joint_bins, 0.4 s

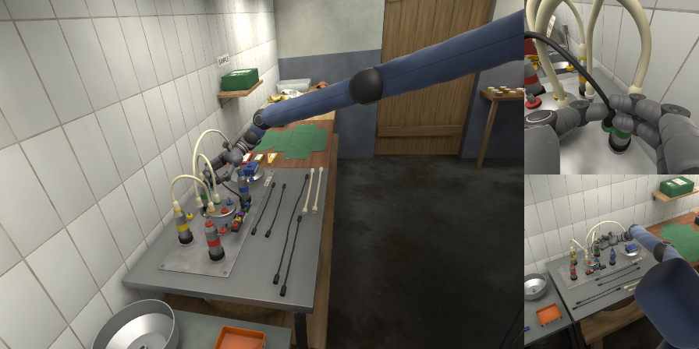R joints 57 49 -56 23 -40 44 122, 1009 -761 160, 79 47 -39, 53 -85 5, 2, tips 0 -16 157, 15 5 158, -15 12 161. Torso joints 938. Base. Camera 883 288 701, -8 -88 -47, -98 15 -12

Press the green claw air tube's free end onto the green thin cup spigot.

130 129 127 128 126 128 127 0 128 128 128 128 128 128 128 128 128 128 128 128 128
